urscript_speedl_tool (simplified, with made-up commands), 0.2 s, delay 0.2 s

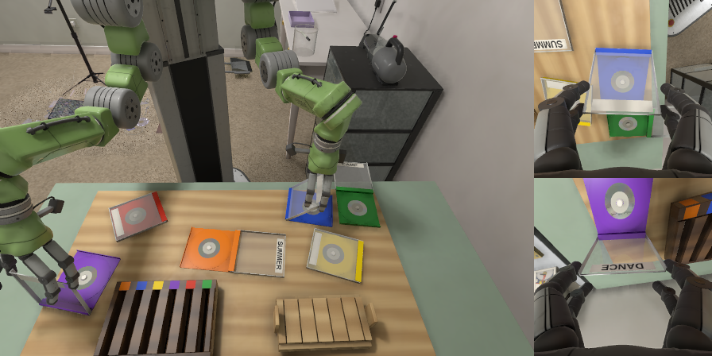R -412 524 193, -8 92 -40, 98 0 -18, 113, tips 18 -65 147, 18 64 146, -18 54 148, -18 -57 148. L 150 561 474, 0 100 0, 14 0 99, 101, tips 18 61 148, 18 -56 148, -18 -65 147, -18 64 147. Base. Camera 662, 3 75 67, 100 -4 0

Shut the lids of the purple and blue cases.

right: speedl(in_tool([0.134, -0.001, 0.031, 0.01, 0.13, 0.00]), a=5)
right: rq_move(56)
right: set_thumb([0.000, 0.000, 0.000])
right: set_index([0.000, 0.006, -0.001])
right: set_middle([0.000, 0.000, 0.000])
right: set_ring([0.000, -0.008, -0.005])
left: speedl(in_tool([-0.044, 0.000, 0.087, 0.01, 0.31, -0.04]), a=5)
left: rq_move(51)
left: set_thumb([0.000, 0.000, 0.000])
left: set_index([0.000, 0.000, 0.000])
left: set_middle([0.000, 0.000, 0.000])
left: set_ring([0.000, 0.000, 0.000])
set_base([0.000, 0.000, 0.00])
